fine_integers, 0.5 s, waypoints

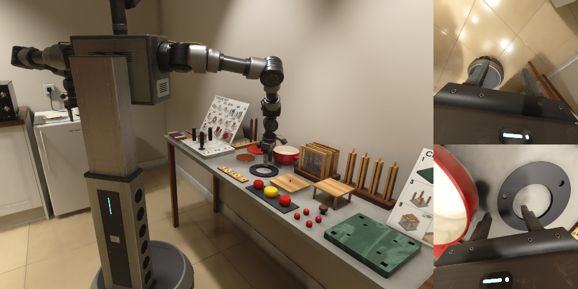R 317 -624 31, 0 0 -100, -97 24 0, 64. L 341 560 192, 0 0 -100, 96 -28 0, 68. Base. Camera -1002 -681 587, 91 23 -33, 25 -97 0
31735,-62440,3105,-19321,24766,13,6396,34123,55979,19227,25131,18816,23,6842,0,0,0

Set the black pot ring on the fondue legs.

31743,-62427,1432,-19304,24745,-28,4887,34141,55969,19233,25133,18818,23,6842,0,0,2
